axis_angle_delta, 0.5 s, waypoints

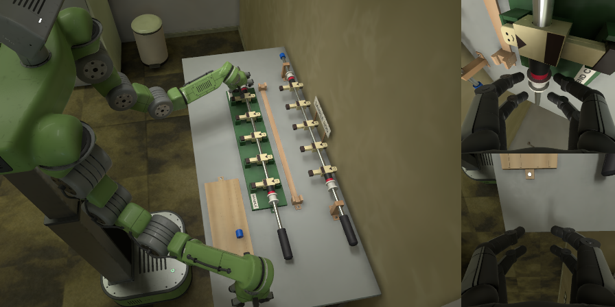R 459 -468 137, 0 2 -100, 100 1 0, 41, tips 19 -29 146, 18 29 147, -18 29 146, -18 -29 146. L 614 487 57, 35 51 -79, -91 0 -40, 46, tips 19 32 146, 18 -30 147, -18 -25 146, -18 25 146. Base. Camera 373 -697 1231, 8 56 -82, 99 -17 -1

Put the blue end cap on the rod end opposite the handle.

right position: 0.0 0.0 0.0; gripper: 4.2; thumb: 0.0 0.0 0.0; index: 0.0 0.0 0.0; middle: 0.0 0.0 0.0; ring: 0.0 0.0 0.0
left position: -1.2 0.0 3.5; gripper: 4.1; thumb: -0.1 -0.3 0.1; index: 0.0 0.2 0.0; middle: 0.0 -0.3 0.1; ring: 0.0 0.3 0.1
base: 0.0 0.0 0.0
